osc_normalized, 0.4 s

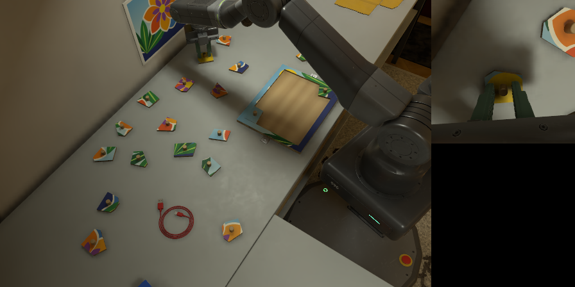R 106 -726 22, 1 0 -100, -87 50 0, 24. Base. Camera 653 114 937, -30 -47 -83, -77 63 -8

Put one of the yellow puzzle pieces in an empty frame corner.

[-0.002, 0.000, 0.000, 0.000, 0.000, 0.000, 1.00, 0.000, 0.000, 0.000]
